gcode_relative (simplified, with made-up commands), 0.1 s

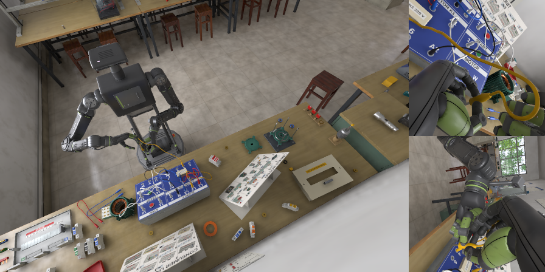R 364 -94 1009, 48 44 -76, -46 86 21, 25, tips 15 27 125, 21 67 126, 4 66 125, -13 67 121, -27 69 109. L 403 -72 966, 26 -95 -18, -93 -30 23, 0, tips 17 -36 105, 20 -56 108, 6 -45 63, -10 -43 56, -22 -41 51. Base. Camera 1064 92 2018, -47 19 -86, 44 89 -4

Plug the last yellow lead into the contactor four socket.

T1 G91 G1 X0.1 Y0.5 Z0.0 A0.0 B0.0 C0.0 S24.9
T2 G91 G1 X0.0 Y0.0 Z0.0 A-0.2 B-0.3 C-0.3 S0.0
